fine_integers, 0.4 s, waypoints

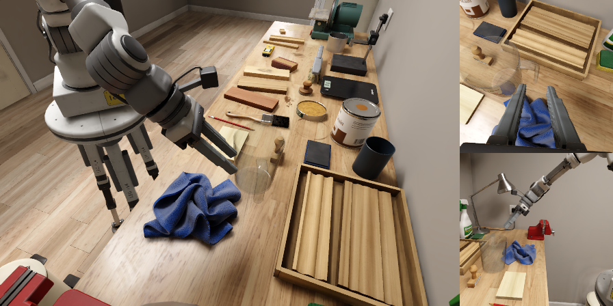R 582 236 175, 25 59 -77, 90 -43 -4, 32. Camera 876 85 508, -64 33 -69, 43 90 3
58230,23635,17487,-22405,-13864,-7763,3173

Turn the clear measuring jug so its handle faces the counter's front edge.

60532,29599,9269,-22391,-13883,-7767,3173
